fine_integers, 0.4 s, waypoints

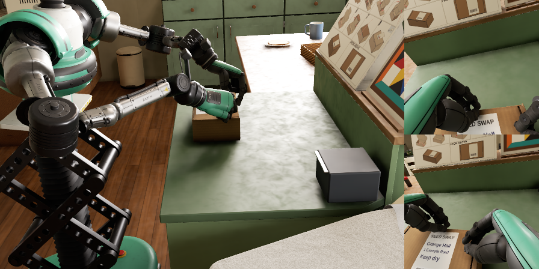R 508 -70 90, 5 71 -70, 100 -7 0, 0, tips 15 43 124, 24 51 125, 6 52 125, -10 40 61, -21 40 55. L 546 13 85, 13 -36 -93, -95 -31 -1, 0, tips 16 -43 123, 24 -53 125, 5 -46 120, -10 -41 60, -21 -40 55. Base. Camera 536 -1267 567, -7 91 -42, 100 5 -5
50832,-6994,9031,-18241,-17001,-7613,0,1509,4281,12439,2416,5145,12547,637,5180,12518,-971,4018,6110,-2089,3994,5514,54553,1301,8466,23332,-16946,4668,0,1639,-4307,12258,2360,-5268,12505,460,-4587,12050,-1015,-4129,6016,-2111,-4017,5464,0,0,0

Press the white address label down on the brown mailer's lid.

50856,-7029,8605,-18260,-17003,-7610,0,1529,4637,12337,2362,4959,12478,631,5049,12456,-973,4120,5974,-2080,4020,5445,54559,1483,8040,23362,-16915,4603,57,1539,-4507,12258,2308,-5086,12440,409,-5263,12476,-1031,-4140,5924,-2127,-4026,5404,7,-4,0
